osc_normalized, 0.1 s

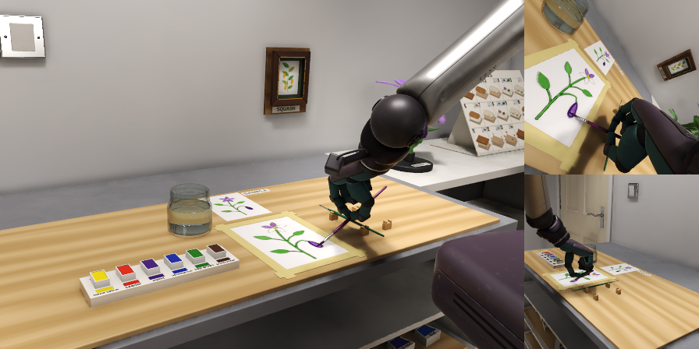R 440 142 46, 11 -25 -96, 94 33 2, 0, tips 17 37 106, 19 53 109, 7 44 65, -10 42 58, -21 40 53. Base. Camera -306 469 359, 94 -20 -28, -19 -98 4

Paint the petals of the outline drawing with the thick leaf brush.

[0.008, -0.012, -0.001, 0.000, 0.000, 0.000, 0.99, 0.000, 0.000, 0.000, 0.000, 0.000, 0.000, 0.000, 0.000, 0.000, 0.000, 0.000, 0.000, 0.000, 0.000, 0.000, 0.000, 0.000, 0.000]
